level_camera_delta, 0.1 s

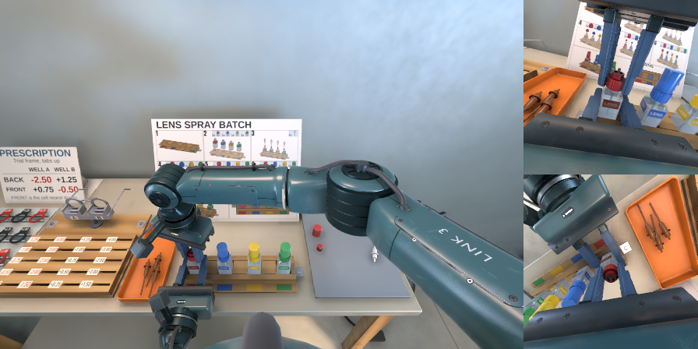R -158 478 286, 0 100 -2, -95 1 31, 24. L -157 513 289, -1 9 100, 100 0 1, 31. Base. Head 0 40. Camera 1363, 0 64 77, 100 0 0

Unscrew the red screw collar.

R500499502500454501492 L500500499501500500490 B500500500 E499500
